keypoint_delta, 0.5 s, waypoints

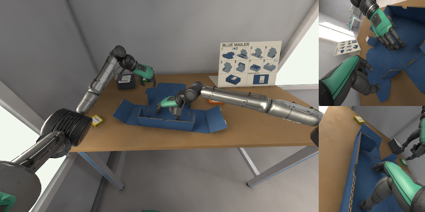R 31 405 394, 2 100 9, -84 -3 54, 96, tips 15 -15 121, 21 105 124, 4 107 125, -13 107 122, -28 104 102. L -68 303 545, 7 91 42, -99 1 13, 29, tips 15 -15 125, 15 -73 125, 6 -44 75, -10 -40 66, -21 -39 59. Base. Camera 419, -2 65 76, 100 3 0

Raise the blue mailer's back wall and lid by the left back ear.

R504523500492500500501499494t504509502m501493502r500499500l500500500 L504516506516500497485500501t500490500i500509500m500501499r500500499l500500500 B500500500
